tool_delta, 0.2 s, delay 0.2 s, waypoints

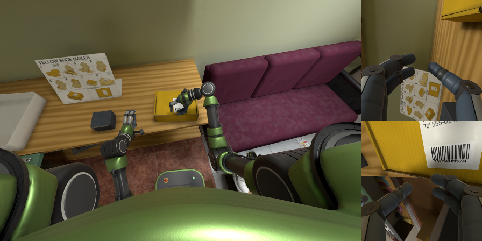R -32 644 393, -50 85 -14, 86 51 -1, 29, tips 0 -23 145, 12 23 147, -12 23 147. L -260 586 337, 2 11 99, 1 99 -11, 19, tips 0 19 146, 12 -18 147, -12 -18 146. Base. Camera 775, 0 89 45, 100 0 0

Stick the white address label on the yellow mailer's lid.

R500510513500500500501t500500500i500500500m500500500 L500500500500500500501t500500500i500500500m500500500 B500500500
